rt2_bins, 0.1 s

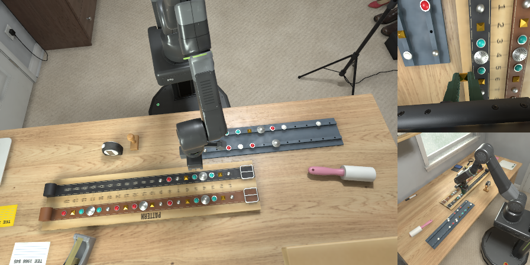R 574 -38 90, -1 0 -100, 99 -12 -1, 14. Base. Camera 870 -47 928, -43 5 -90, 21 98 -5

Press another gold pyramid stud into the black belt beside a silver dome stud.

0 130 110 128 128 127 128 255 128 128 128
